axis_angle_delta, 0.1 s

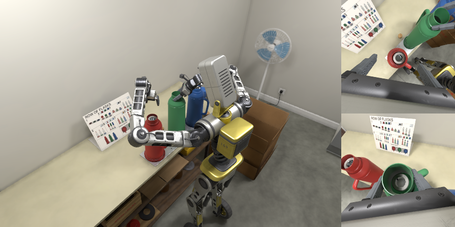R 440 -12 1190, 54 43 -72, 62 -78 0, 71. L 405 245 1279, 27 -32 -91, -77 -64 0, 110. Base. Camera -510 849 2106, 58 -50 -64, -65 -76 0

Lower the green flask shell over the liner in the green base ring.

right rotation: -0.81 -0.58 -0.08 0.3; gripper: 6.1
left position: 0.0 0.0 0.0
base: 0.0 0.0 0.0
